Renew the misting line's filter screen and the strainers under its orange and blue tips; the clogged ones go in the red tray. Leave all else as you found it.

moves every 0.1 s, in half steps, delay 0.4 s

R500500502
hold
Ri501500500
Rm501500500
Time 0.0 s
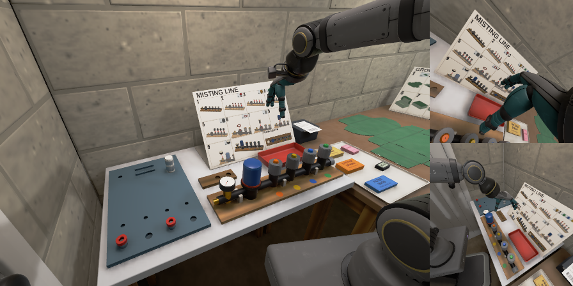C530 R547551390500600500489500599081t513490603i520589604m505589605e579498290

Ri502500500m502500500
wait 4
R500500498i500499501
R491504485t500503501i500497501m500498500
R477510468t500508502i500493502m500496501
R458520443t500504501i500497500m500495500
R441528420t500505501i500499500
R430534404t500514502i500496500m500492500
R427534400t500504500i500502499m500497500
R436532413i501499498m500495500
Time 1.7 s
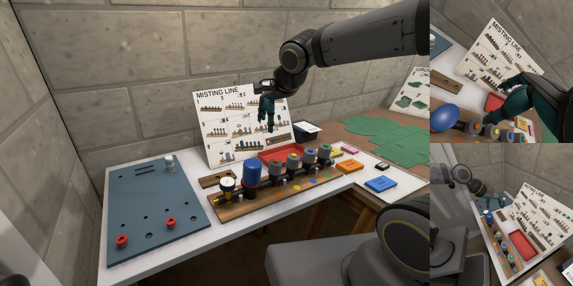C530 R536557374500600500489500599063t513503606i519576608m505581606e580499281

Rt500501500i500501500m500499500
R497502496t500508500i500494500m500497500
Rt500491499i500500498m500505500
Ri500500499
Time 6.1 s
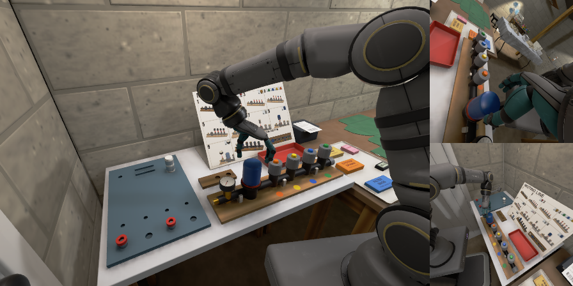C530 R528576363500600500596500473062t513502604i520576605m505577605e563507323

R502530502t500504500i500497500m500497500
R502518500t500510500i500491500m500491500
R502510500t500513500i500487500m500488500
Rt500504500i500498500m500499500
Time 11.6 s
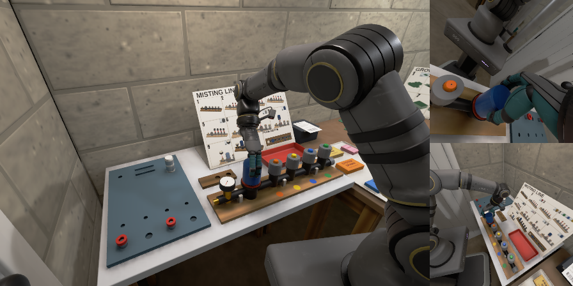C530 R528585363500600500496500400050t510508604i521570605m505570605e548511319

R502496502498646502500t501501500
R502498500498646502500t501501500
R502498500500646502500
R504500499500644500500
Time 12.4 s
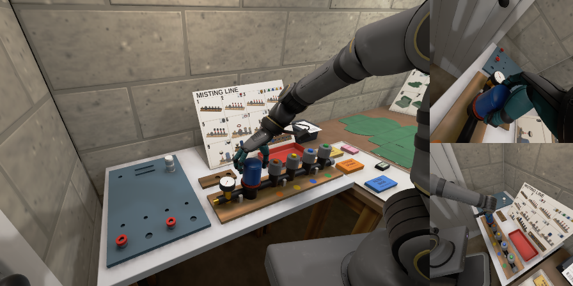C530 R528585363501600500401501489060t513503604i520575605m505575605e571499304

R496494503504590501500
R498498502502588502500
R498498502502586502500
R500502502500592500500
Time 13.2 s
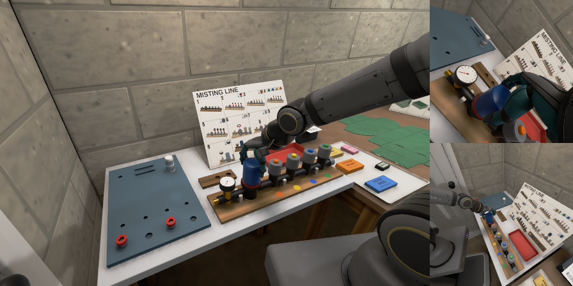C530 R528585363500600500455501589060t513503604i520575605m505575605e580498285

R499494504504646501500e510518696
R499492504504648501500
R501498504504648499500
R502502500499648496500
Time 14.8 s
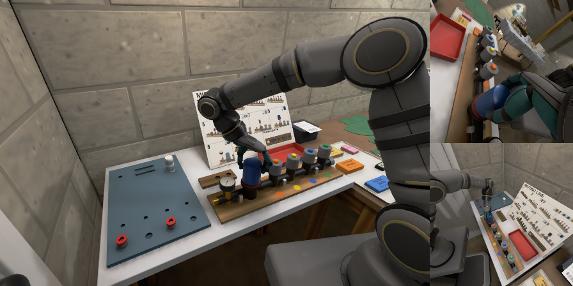C530 R528585363500600500598500480047t513509604i520569605m505569605e563509327

R502498500500352498500
R502498500500354498500
R502498500500360500500t502529493i498484498m500485497
R502498500500366502500t501526494i498485498m500486497
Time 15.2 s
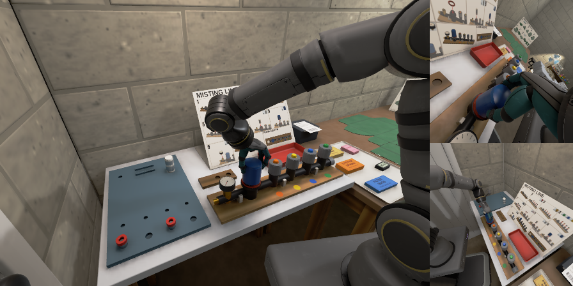C530 R528585363499600500585501552045t513511604i521568605m505569605e568502313

R500498500500378502500t501525495i497485498
R500496502502392502500t501524495i497485498m500486497
R500498502502404502500
R500498502500410502500t501524495
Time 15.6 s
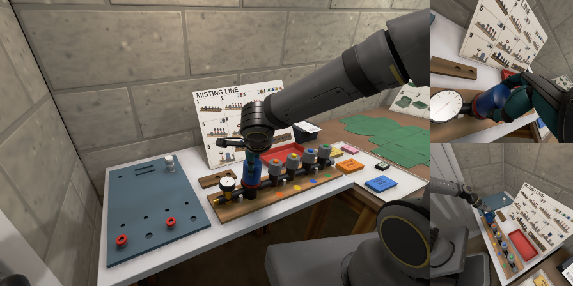C530 R528585363501600499521501598045t513511604i521569605m505569605e574498290

R500498502500412502500
R500498502500410502500t501527494i499484498m501485497
R502500502500404500500t501528493
R502502500498388498500
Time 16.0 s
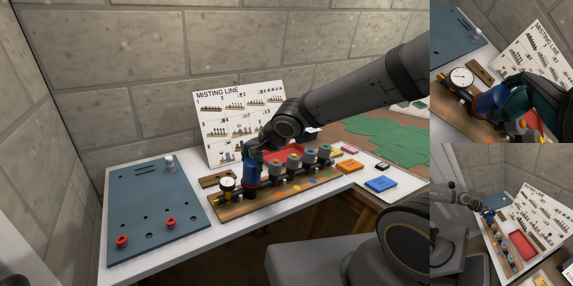C530 R528585363501600500458500591045t513511604i520569605m504569605e581498285

R502502500498370498500t502527494
R502498502500358500500
R500496502503352504500t504526494
R500496502503350504500
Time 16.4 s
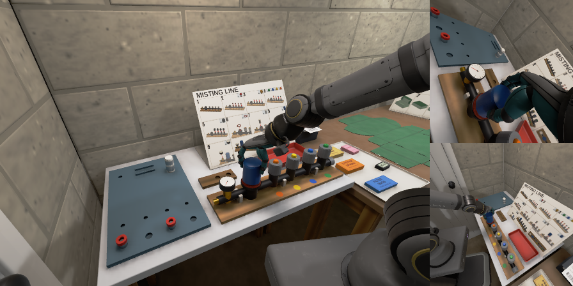C530 R528585363500600500420500560045t512511604i521568605m505569605e589498294

R500498500500350502500
R502500500498350500500i497486498m500487497e394562574
R502500500498350498500t502526495i497487498
R502500500498352498500t501525495m500488497e454544556
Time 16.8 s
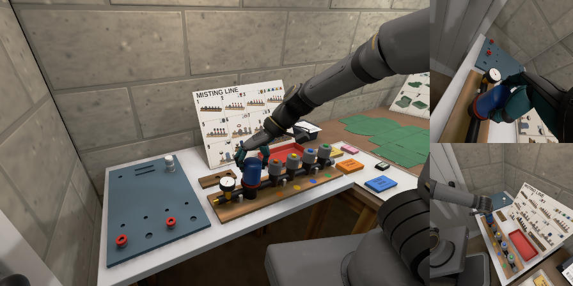C530 R528585363501600500400501491045t511511604i521568605m505569605e570499302

R502498500498366498500e487528545
R502498500498408498500t500526495
R502498502500450498500t501528494
hold
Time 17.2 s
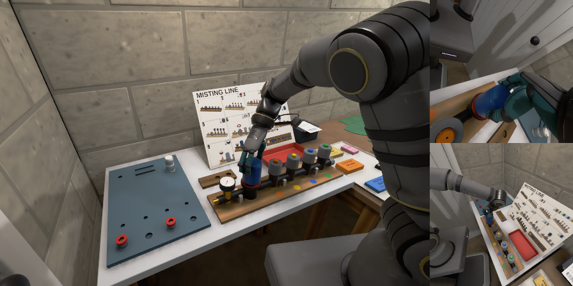C530 R528585363500600501440501420045t513510604i520568605m505568605e550508313

hold
Rt500529494i499486498m501487497
Rt500526494i499487498m501488497
R502500500500498500500t500512499i499494500m500494499
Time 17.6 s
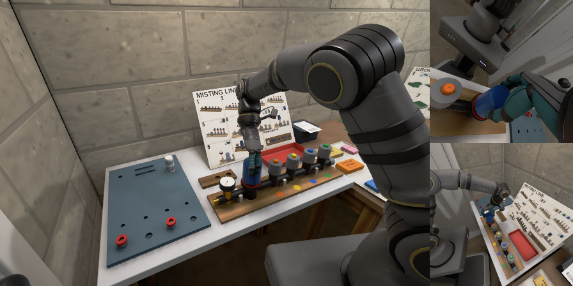C530 R527584363500600500495500400046t514510605i520568605m505568605e548512319

Rt501500500i499500500m499500500e507496505
Rt501499500i499501500m500501500
R502500502500506500500t500499500i500502500m500502500
R502500502500538500500t500498500i500502500m500502500
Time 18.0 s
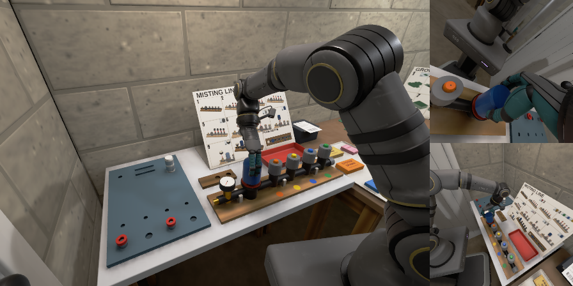C530 R527584363500600500497500400045t513510604i520568605m505568605e548512319

R502500502500582500500t500497500i500504500m500504500
R502500502500620502500t500494500i500506500m500506500
R502498502500638502500t500496500m501504500
R502498500500644502500t499498500i500502500
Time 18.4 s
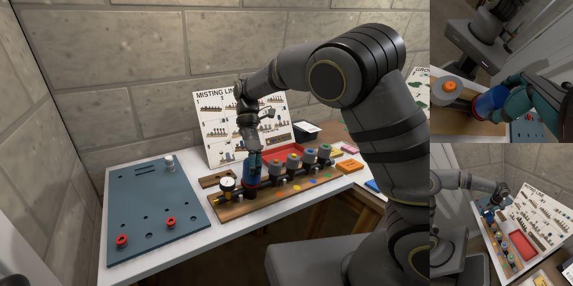C530 R528584363500600500498500400050t514507605i520570606m505570605e549511320

R502498500498646502500
R502498500498646502500t499501500
R502498500498646502500t500501500
R502498500500646500500
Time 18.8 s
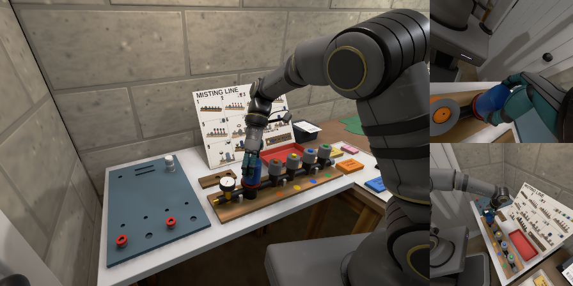C530 R528585363500600501447501415060t513503605i520575606m505575605e555507317

R502500500500644500500
R502498502500632500500
R501496504502616502500
R499494504504602501500
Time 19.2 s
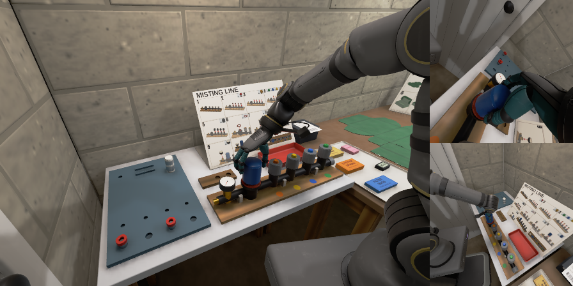C530 R528585363500600500402500481060t513503605i520576606m506575605e570499305

R497494505505594503500
R496496503502590502500
R498498502500590502500
R500500500500592500500
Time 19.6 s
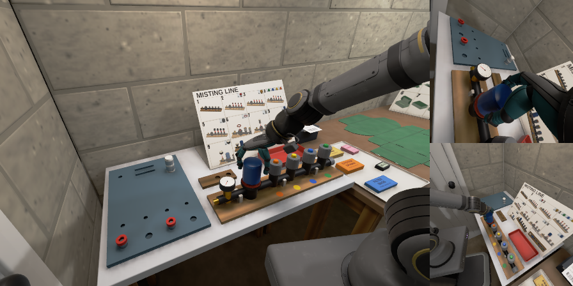C530 R528585362501600498415502553059t513503605i520576606m506575605e586498294

R500502502500604500500
R500502502500618500500e446502515
R500502502500632500500
R498498502502642500500
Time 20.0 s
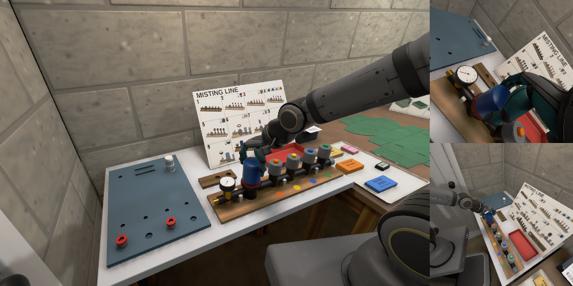C530 R528584363500600499452501588059t513503605i520576606m506575605e581498285

R499494504504646499500e515514699
R499492506506648501500
R501496504504648499500
R502502502502648498500
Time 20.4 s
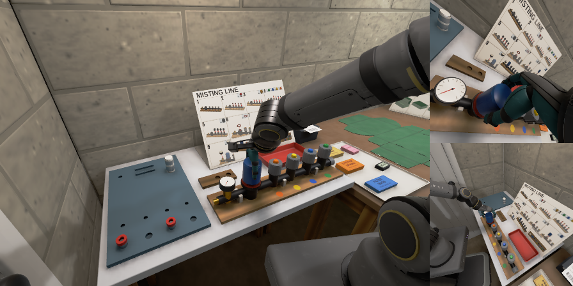C530 R528585362500600498512502599059t513503605i520576606m506575605e571498285

R502506498497646496500
R502504498497642496500t500502500i500499500m500498500e452546567
R502502498497608496500t500507500i500493500m500492500
R502500500500568498500t500511500i500489500m500489500e471512510
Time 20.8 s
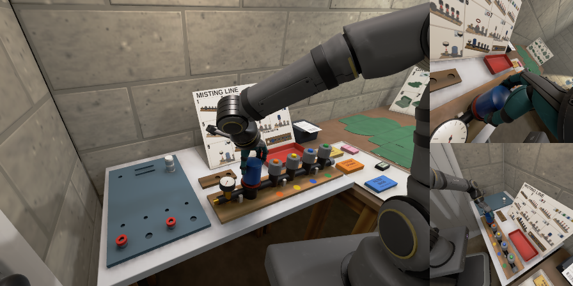C530 R527584363498600500580501560059t513503605i520576606m506575605e572502315

R502500500t500505500m500495500
R500500500500502500500t500499500i500501500m500499500e489494488
R500500500498458502500t501511499i499497499m499495498
R500500500498412502500t502524496i499491498m499489497
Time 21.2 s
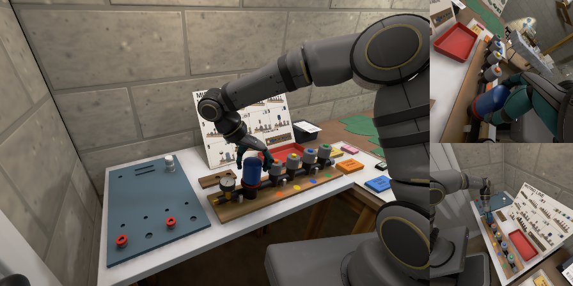C530 R528585363500600500599500486055t513505605i520574606m506573605e565510328

R502498500500376500500t503532493i499484498m499484496
R502498500502358500500
R502496502502352500500t502532492i499482498m500482496
R500496502500352500500
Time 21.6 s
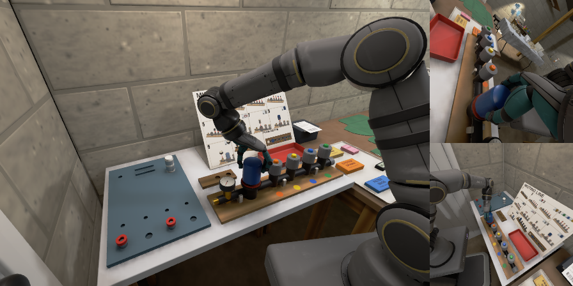C530 R528585363500600500598500478049t513508605i520570606m505569605e563509327

R500498502500352498500
R500498500500352498500
R500498500502358500500t503531492i498485497m501484496
R500498498500364500500t502529493m501485496
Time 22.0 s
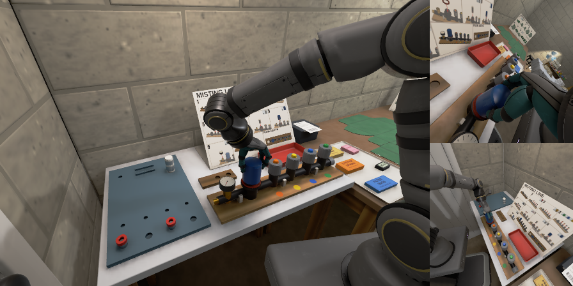C530 R528585363499600500588501548045t513510605i520569605m504568605e568502314

R500498500500376502500t502528493i498486497m500485496
R500498500502388502500t501526494i499485498m500485496
R500498502503398504500i499485498
R500498502502406502500t501525494
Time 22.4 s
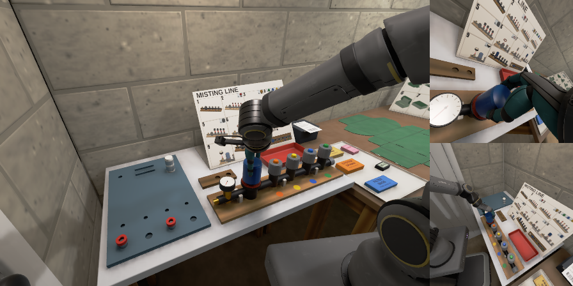C530 R528585363500600499524501597045t513510605i520568606m505568605e573498291

R500498502500408502500t501524495
R500498502500408500500m500485496
R500500500500402500500
R502500500498388498500
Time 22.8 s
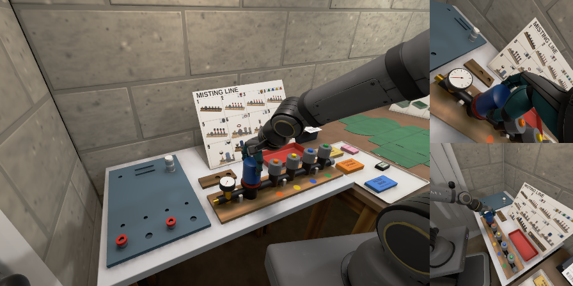C530 R528584363500600500460500592045t513511605i520569605m505569605e580498285

R502500500498374500500
R502498500500360502500e350506554
R500496502503354504500t504526494m500484496
R500496502503350504500t504527494i498485498
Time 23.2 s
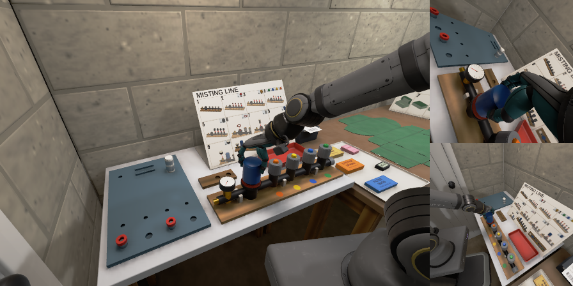C530 R528584363500600500420501561045t512511604i520569605m505568605e589498294

R500498500500350502500
R502498500498352500500
R502498500498352500500e421556563
R502498500498352498500e445548554
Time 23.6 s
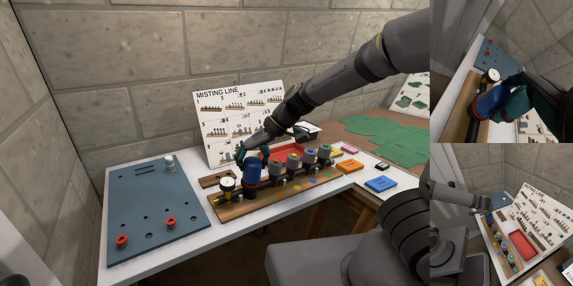C530 R528584363501600500400501492045t511511604i520569605m505569605e571499302

R502498500498362498500e472532542
R502498500498404500500
R504498499498448500500
Rt500527494m500486497
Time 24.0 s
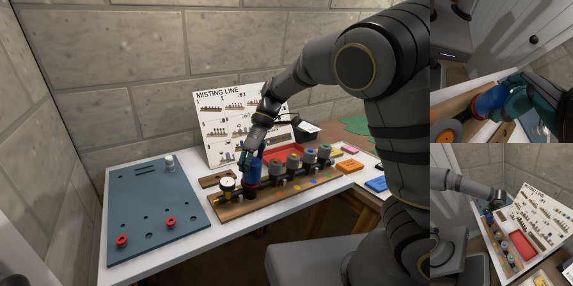C530 R527584363500600501438501421045t514510605i519569605m505568605e552507314

hold
hold
Rt500526495i499487499m501487497
R502498502500498500500t500513499i500494500m500494499
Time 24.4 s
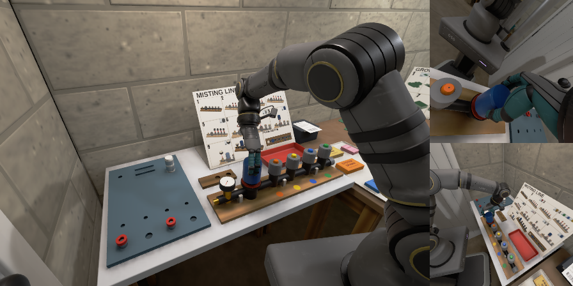C530 R527584363500600500495500400045t514510605i519568605m505567605e548511319

R502500502t501500500i500501500m499500500e509498502
R502500502500500500500t501499500m500501500e513496506
R502500502500512500500t501499500i500502500m500502500e517494505
R502500500500550500500t500498500i500502500m500502500
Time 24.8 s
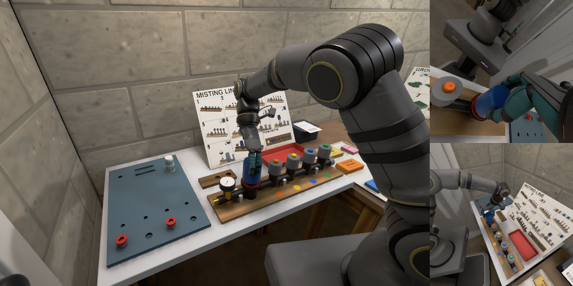C530 R528584363500600500497500400045t512510605i519568605m505568605e548511319

R502500500502594500500t500497500i500503500m500503500
R502498502502626502500t500493500i500506500m500506500
R502498502500642502500t500495500i500504500m501504500
R502498502498646502500t500498500i500502500
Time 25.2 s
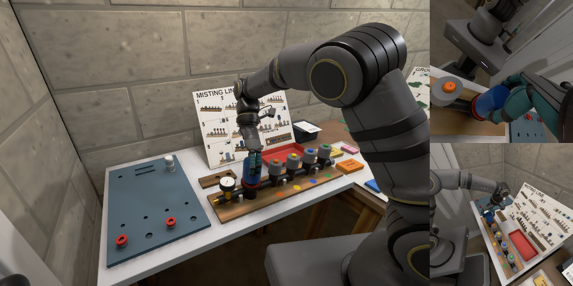C530 R528584363500600500496500400050t513508605i520570605m505570606e549511320

R502498500498646502500t500501500
R502498500498646502500
R502498500500646500500
R502500500500644500500
